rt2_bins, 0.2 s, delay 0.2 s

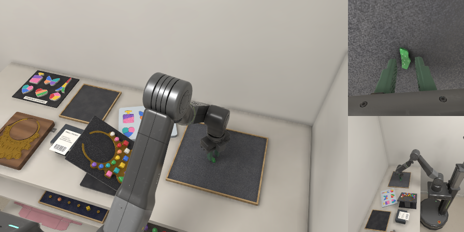R 588 -163 40, 0 0 -100, 77 -64 0, 27. Base. Camera -178 -249 1084, 65 21 -73, 29 -96 -2

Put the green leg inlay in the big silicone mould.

0 128 128 126 128 128 128 193 128 128 128
